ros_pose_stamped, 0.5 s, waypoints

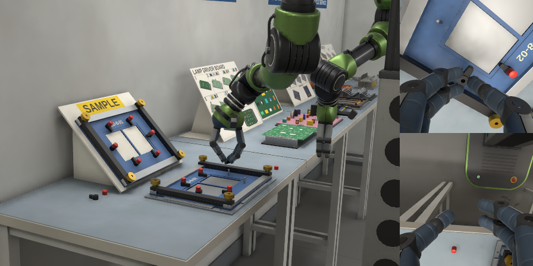R 122 -228 81, 0 0 -100, -17 98 0, 30, tips 0 -24 146, 12 23 147, -12 23 147. L 363 -71 63, 0 1 -100, 87 49 0, 4, tips 0 10 146, 12 -13 147, -12 -10 146. Base. Camera -227 1308 468, 43 -88 -22, -89 -45 3
right_pose: {position: {x: 0.1224, y: -0.2280, z: 0.0814}, orientation: {x: 0.087, y: -0.996, z: 0.000, w: 0.001}}
right_gripper: {position: 0.0299}
right_thumb: {thumb_x: 0.0000, thumb_y: -0.0240, thumb_z: 0.1456}
right_index: {index_x: 0.0115, index_y: 0.0232, index_z: 0.1469}
right_middle: {middle_x: -0.0115, middle_y: 0.0227, middle_z: 0.1467}
left_pose: {position: {x: 0.3632, y: -0.0705, z: 0.0629}, orientation: {x: -0.506, y: -0.863, z: -0.002, w: 0.002}}
left_gripper: {position: 0.0038}
left_thumb: {thumb_x: 0.0000, thumb_y: 0.0096, thumb_z: 0.1457}
left_index: {index_x: 0.0115, index_y: -0.0128, index_z: 0.1469}
left_middle: {middle_x: -0.0115, middle_y: -0.0097, middle_z: 0.1464}
base: {forward: 0.0000, left: 0.0000, turn_left: 0.000}

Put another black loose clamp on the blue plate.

right_pose: {position: {x: 0.1225, y: -0.2279, z: 0.0821}, orientation: {x: 0.087, y: -0.996, z: 0.000, w: 0.001}}
right_gripper: {position: 0.0297}
right_thumb: {thumb_x: 0.0000, thumb_y: -0.0241, thumb_z: 0.1456}
right_index: {index_x: 0.0115, index_y: 0.0233, index_z: 0.1468}
right_middle: {middle_x: -0.0115, middle_y: 0.0228, middle_z: 0.1467}
left_pose: {position: {x: 0.3668, y: -0.0911, z: 0.0529}, orientation: {x: -0.532, y: -0.847, z: 0.002, w: 0.000}}
left_gripper: {position: 0.0000}
left_thumb: {thumb_x: 0.0000, thumb_y: 0.0069, thumb_z: 0.1442}
left_index: {index_x: 0.0115, index_y: -0.0084, index_z: 0.1454}
left_middle: {middle_x: -0.0115, middle_y: -0.0066, middle_z: 0.1454}
base: {forward: 0.0000, left: -0.0004, turn_left: 0.000}
